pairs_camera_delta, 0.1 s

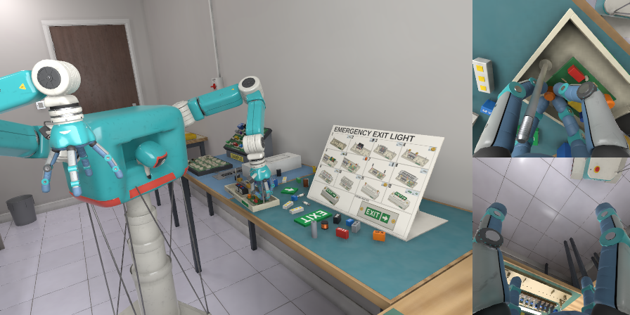R -326 49 671, 12 96 25, 95 -18 25, 126, tips 0 -73 123, 72 0 123, 0 72 123, -72 0 123. L 110 150 1218, 21 94 26, -92 28 -26, 12, tips 0 13 122, 15 0 123, 0 -13 123, -11 0 123. Base. Camera 486, -11 -96 -25

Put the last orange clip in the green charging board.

R: position x=+0 y=+0 z=+0 | L: position x=+0 y=+0 z=+0 grip=+5 thumb thumb_x=+0 thumb_y=+2 thumb_z=+0 index index_x=+2 index_y=+0 index_z=+0 middle middle_x=+0 middle_y=-2 middle_z=+0 ring ring_x=-2 ring_y=+0 ring_z=+0 | base forward=+0 left=+0 turn_left=+0.0
